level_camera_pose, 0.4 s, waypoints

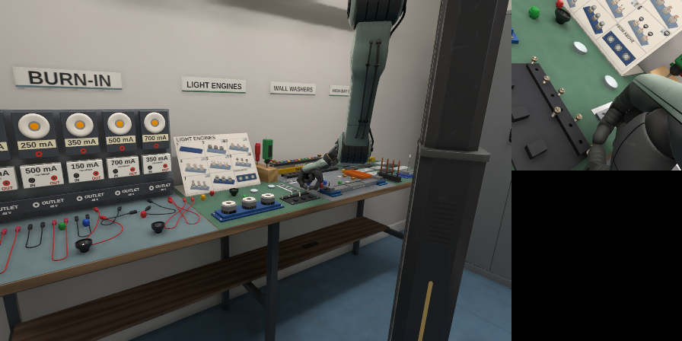R 254 413 1302, -9 99 5, -89 -10 45, 0, tips 22 45 129, 25 66 131, 8 52 82, -13 49 73. Base. Camera 1233, 0 24 97, 100 -2 0
R563603576491599505411490545000t500500500i500500500m500500500r500500500 B500500500

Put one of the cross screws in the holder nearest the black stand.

R561596573490599506411489545000t501502499i501497498m500500501r500499500 B500500499
